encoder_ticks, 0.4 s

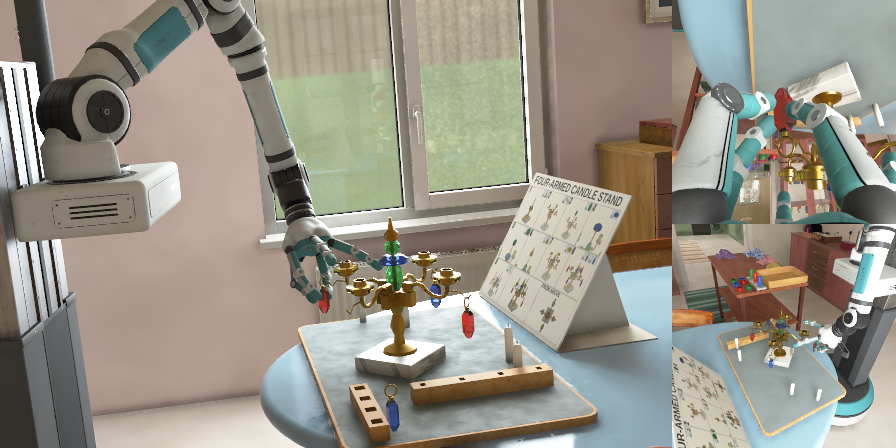R joints -48 49 113 -45 44 126, 414 211 140, 20 -52 -83, 74 -48 47, 158, tips 0 -26 146, 14 -3 150, 69 95 129, -69 95 129, -14 -4 150. Torso joints 776. Base. Camera 434 -1369 543, 1 99 -17, 100 -3 -9
1502,2608,3331,1541,2551,3476,158,0,-26,146,14,-3,150,69,95,129,-69,95,129,-14,-4,150,776,0,0,2048

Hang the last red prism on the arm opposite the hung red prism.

1505,2612,3327,1536,2548,3480,158,0,-26,146,2,-1,144,69,94,130,-69,94,130,-4,-4,146,776,0,0,2048
